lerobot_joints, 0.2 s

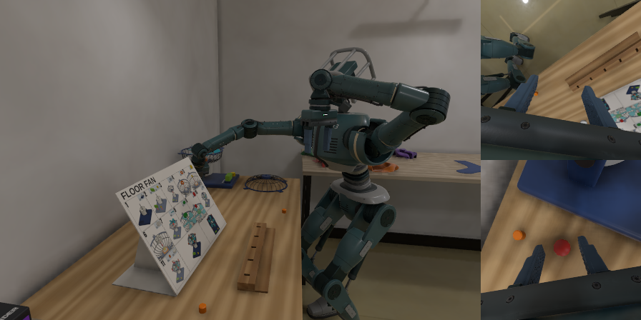R joints 93 23 -121 44 -91 79 -72, 631 -359 44, 3 -43 -90, -100 -8 0, 52. L joints 152 59 -124 107 -56 102 141, 369 301 331, 1 -1 -100, 99 16 0, 68. Torso joints 299. Base. Camera 913 1059 507, -34 -91 -23, -94 35 0
{"right_j1.pos": 92.6, "right_j2.pos": 22.7, "right_j3.pos": -120.7, "right_j4.pos": 43.5, "right_j5.pos": -91.4, "right_j6.pos": 78.7, "right_j7.pos": -72.0, "right_grip.pos": 47, "left_j1.pos": 152.3, "left_j2.pos": 58.8, "left_j3.pos": -124.4, "left_j4.pos": 106.8, "left_j5.pos": -56.1, "left_j6.pos": 101.9, "left_j7.pos": 141.4, "left_grip.pos": 62, "t1.pos": 299.3, "forward.pos": 0.0, "left.pos": 0.0, "turn_left.pos": 0.0}

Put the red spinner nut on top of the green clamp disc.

{"right_j1.pos": 92.6, "right_j2.pos": 22.6, "right_j3.pos": -120.6, "right_j4.pos": 43.5, "right_j5.pos": -91.3, "right_j6.pos": 78.7, "right_j7.pos": -72.1, "right_grip.pos": 47, "left_j1.pos": 152.3, "left_j2.pos": 58.8, "left_j3.pos": -124.4, "left_j4.pos": 106.7, "left_j5.pos": -56.0, "left_j6.pos": 101.9, "left_j7.pos": 141.4, "left_grip.pos": 62, "t1.pos": 299.3, "forward.pos": 0.0, "left.pos": 0.0, "turn_left.pos": 0.0}
